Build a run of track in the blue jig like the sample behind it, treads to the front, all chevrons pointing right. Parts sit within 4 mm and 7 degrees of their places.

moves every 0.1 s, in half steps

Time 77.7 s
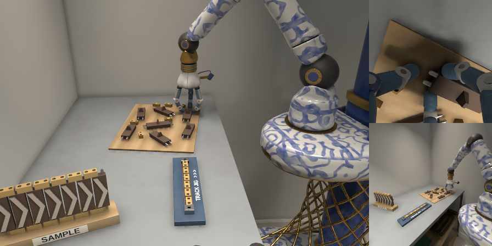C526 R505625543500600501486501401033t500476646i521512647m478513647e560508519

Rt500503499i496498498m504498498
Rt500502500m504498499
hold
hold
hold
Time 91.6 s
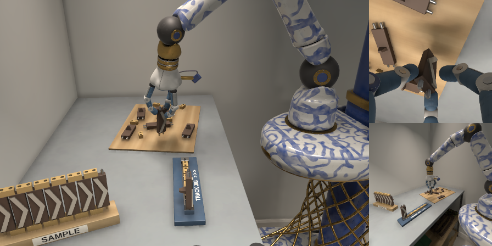C526 R484600482486598517463511408030t500475646i518510645m480512646e561501493

R494476507m501497499
hold
hold
hold
R504488493500498500500t500503500i498499500m503496499
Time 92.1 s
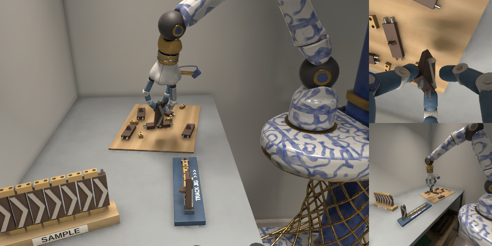C526 R484597483484597520463513408030t500475646i518510645m480512646e563500492

R510478482500494498500t500507498i494496498m507494497
R529476455497484493500t500508497i492495497m509493496
R544482428494474490500t500509497i493496497m509492496
R553492412493466488500m508491496
R557502405493464488500m507490496
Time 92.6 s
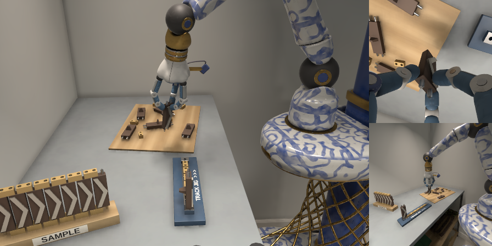C526 R492592468486598514481512403022t500477646i510506642m482513646e568497490

R556514408492466490500
R550522417492470490500
R534528444494478492500
R517528471497488497500
R506518491e488506506
